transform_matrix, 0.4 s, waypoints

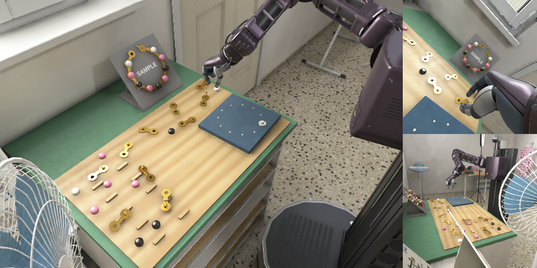R 551 -68 159, -1 0 -100, 97 -22 -1, 9, tips 13 24 105, 13 55 105, 5 36 63, -8 34 56, -18 33 50. Base. Camera 214 725 793, 30 -63 -71, -90 -43 0
matrix: 0.223 0.975 -0.006 0.551 0.975 -0.223 -0.004 -0.068 -0.005 -0.005 -1.000 0.159; gripper: 0.009; thumb: 0.013 0.024 0.105; index: 0.013 0.055 0.105; middle: 0.005 0.036 0.063; ring: -0.008 0.034 0.056; little: -0.018 0.033 0.050
base: 0.000 0.000 0.000

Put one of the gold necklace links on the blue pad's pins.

matrix: 0.328 0.945 -0.006 0.607 0.945 -0.328 -0.001 -0.021 -0.003 -0.005 -1.000 0.055; gripper: 0.010; little: -0.017 0.033 0.050
